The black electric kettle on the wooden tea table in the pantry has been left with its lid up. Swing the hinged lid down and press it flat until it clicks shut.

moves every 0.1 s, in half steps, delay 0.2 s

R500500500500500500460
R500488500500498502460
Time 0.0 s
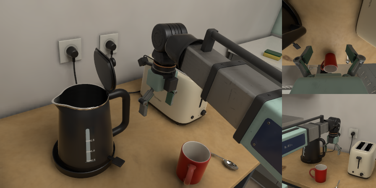C532 R524603393500600500578500562096e535548371

R500466500503498503460
R498438500508496506460
R498414499510494508460
R495396497512490509460
R493386496513490511500
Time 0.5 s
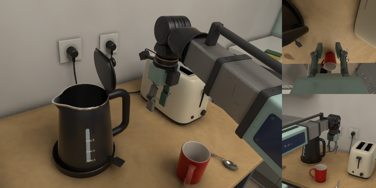C532 R524596393497600503577500563029e536544370

R488382494513490511500
R484382491513490513500
R474388486513490511500
R465394481513490511500
R456406479511492510500
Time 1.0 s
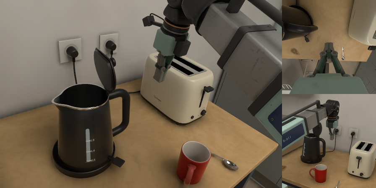C532 R521571392488599512572500569000e539524365

R450418479508494508500
R452438480506496507500
R461456484
R477476491500498502500
R489488496
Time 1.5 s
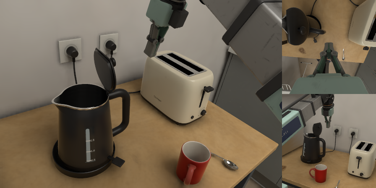C532 R512553388482597518569500572000e535509358

hold
hold
hold
R477508505
R453514509
R432522506
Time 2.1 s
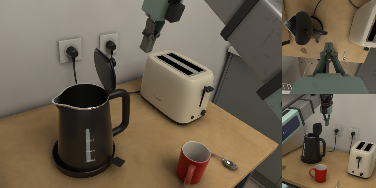C532 R510551387481597518568500573000e533506357

R425526495
R431526479
R437520469
R442512464
R440508463
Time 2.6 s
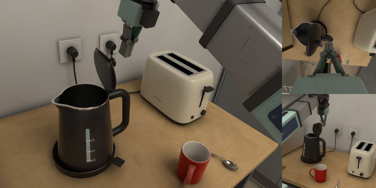C532 R496555386481597518568500573000e522509358

R435506460
R431510461
R431516461
R434526462
R443534466
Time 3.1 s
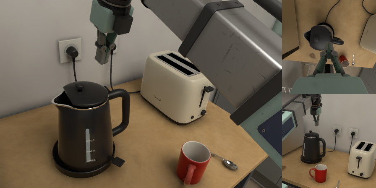C532 R482558377481597518568500573000e510511351

R457540473
R471542482
R483540490
R493536496
R498532499
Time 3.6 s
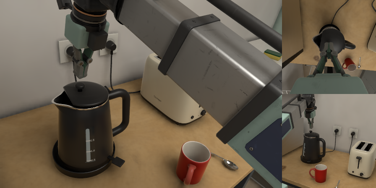C532 R472565371481597518568500573000e500517345

R500528500
R500526500
hold
R500520502
hold
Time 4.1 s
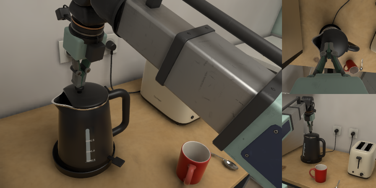C532 R471570371481596518568500573000e500522345

hold
R502494501500500498540
R505466497500500498540
R512432489500500500540
R521406477500500500540
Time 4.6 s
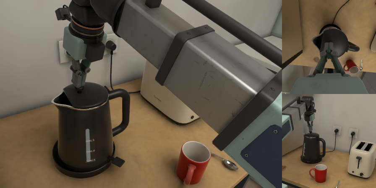C532 R471570371481597518568500573000e499522345

R535404465500500500540
R548414452500500500540
R564430440500500500540
R569442435500500500540
R559460445
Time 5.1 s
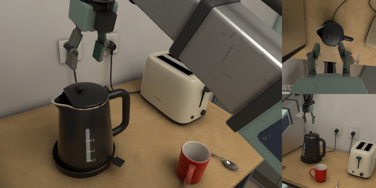C532 R478551364481597518568500573067e504508340

R544472459
R524486478
R510494491
hold
hold
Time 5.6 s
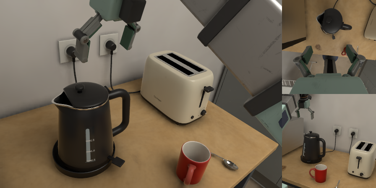C532 R488544354481597518568500573096e515501330

hold
hold
hold
hold
hold
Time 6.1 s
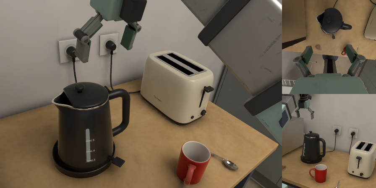C532 R488544354481597518568500573096e515501330

hold
hold
hold
hold
hold
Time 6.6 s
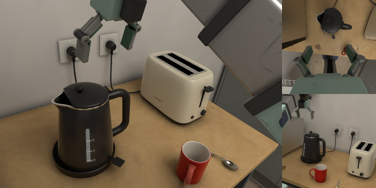C532 R488544354481597518568500573096e515501330

done
